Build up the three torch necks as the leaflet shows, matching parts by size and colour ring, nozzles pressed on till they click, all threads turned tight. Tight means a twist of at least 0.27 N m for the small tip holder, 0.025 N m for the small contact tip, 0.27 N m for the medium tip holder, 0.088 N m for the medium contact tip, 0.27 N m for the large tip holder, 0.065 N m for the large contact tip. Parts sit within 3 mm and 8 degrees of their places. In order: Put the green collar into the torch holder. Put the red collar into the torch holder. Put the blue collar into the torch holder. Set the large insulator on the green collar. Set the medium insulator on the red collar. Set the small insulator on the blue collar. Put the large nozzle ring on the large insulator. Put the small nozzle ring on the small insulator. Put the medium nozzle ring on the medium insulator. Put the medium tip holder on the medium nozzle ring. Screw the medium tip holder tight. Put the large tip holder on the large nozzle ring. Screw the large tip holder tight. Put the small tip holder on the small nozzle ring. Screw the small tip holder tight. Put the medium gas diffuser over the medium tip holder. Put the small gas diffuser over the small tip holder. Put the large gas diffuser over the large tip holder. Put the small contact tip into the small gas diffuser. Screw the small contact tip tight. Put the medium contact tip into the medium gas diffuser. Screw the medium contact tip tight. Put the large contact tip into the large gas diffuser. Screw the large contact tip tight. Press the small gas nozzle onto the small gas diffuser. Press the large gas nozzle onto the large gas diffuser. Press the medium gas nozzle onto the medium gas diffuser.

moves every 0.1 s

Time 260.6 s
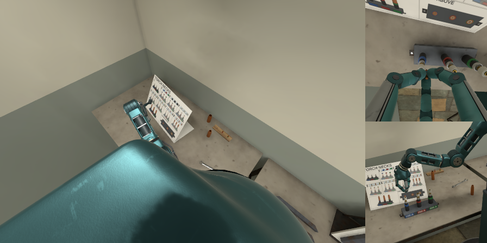C558 R437672355500600499534499406002t500491651i509505652m493504652e480629285

R484509499500495500500i491493494
R493507499i491493494
R498502500500499501500i491493494
Ri491493494
Ri491493494
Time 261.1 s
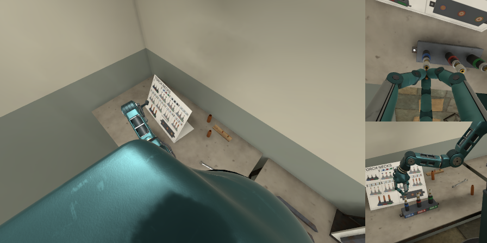C558 R434674354500600499537499407002t500491651i509505652m493504652e478628285

R501500500i491493494
R501504501i491493494
R501508501i491493494
R500508500i491493494
R500506500i491493494
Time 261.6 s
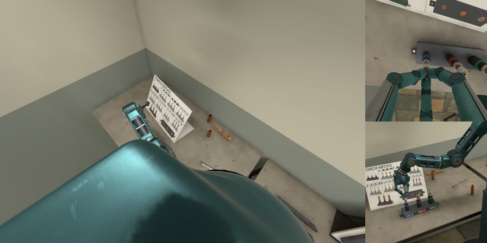C558 R434677355499600499537499407002t500491651i509505652m493504652e478629285

Ri491493494
Ri491493495
R500502500i491493495
Ri491493495
R501501500i491493494
